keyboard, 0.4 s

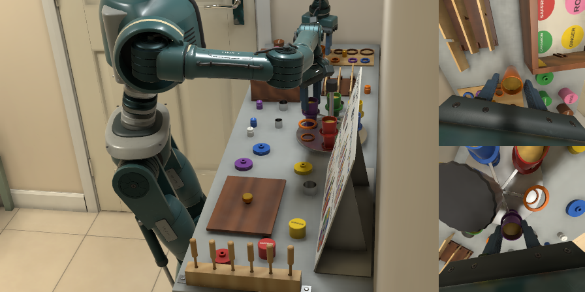R 191 921 1734, 0 100 1, -75 0 -66, 39. L 264 932 2131, -1 100 0, -83 -1 55, 53. Base. Camera 1009, -4 52 86, 100 8 0

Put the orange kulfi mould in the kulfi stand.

R> x39 L> x53
